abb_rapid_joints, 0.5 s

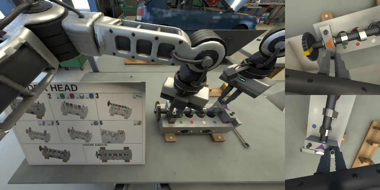R joints 110 75 -104 120 -83 93 106, 360 -321 146, 0 0 -100, 89 46 0, 12. L joints 103 -5 -92 97 -78 85 -106, 302 -112 147, 1 0 -100, -46 -89 0, 12. Torso joints 377. Base. Head 0 47. Camera 120 0 430, 68 0 -73, 0 -100 0
T_ROB_R: MoveAbsJ [110.4,75.5,-103.8,119.6,-82.6,92.8,106.3], vmax, fine, tool0;
T_ROB_R: g_MoveTo 12.3;
T_ROB_L: MoveAbsJ [102.7,-5.3,-92.2,96.7,-78.1,85.0,-106.2], vmax, fine, tool0;
T_ROB_L: g_MoveTo 12.3;
Set_torso [377.1];
Set_base [0.0,0.0,0.0];
Set_head [0.0,47.0];

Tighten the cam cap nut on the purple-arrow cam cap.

T_ROB_R: MoveAbsJ [112.5,75.5,-106.0,119.7,-82.3,92.1,166.4], vmax, fine, tool0;
T_ROB_R: g_MoveTo 0.3;
T_ROB_L: MoveAbsJ [99.6,-5.2,-89.7,96.5,-80.5,88.0,-166.1], vmax, fine, tool0;
T_ROB_L: g_MoveTo 0.0;
Set_base [-0.1,0.0,0.0];
